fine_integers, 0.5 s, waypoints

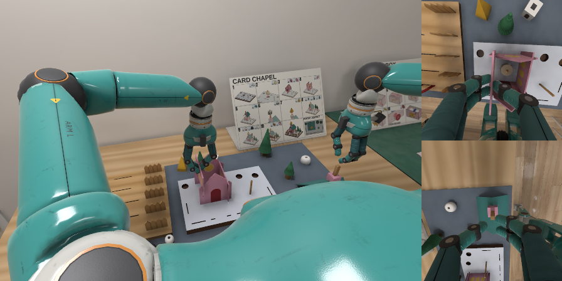R 365 -336 987, 1 0 -100, -100 0 -1, 13, tips 0 -16 146, 12 14 147, -12 15 147. L 450 78 965, 0 8 -100, 0 -100 -8, 0, tips 0 8 145, 12 -7 147, -12 -7 146. Base. Camera -69 156 1429, 80 -18 -58, -24 -97 -3
36515,-33631,98713,-22152,22207,-121,1281,0,-1568,14567,1151,1395,14684,-1152,1450,14702,44997,7770,96548,-30655,49,-16,0,0,786,14513,1152,-685,14689,-1152,-682,14640,0,0,0

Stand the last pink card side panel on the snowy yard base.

36514,-33626,98759,-22149,22202,-132,1278,0,-1492,14571,1152,1388,14688,-1152,1402,14657,44995,7764,94604,-30655,63,-37,0,0,-653,13824,1152,520,14165,-1151,422,14175,5,1,0
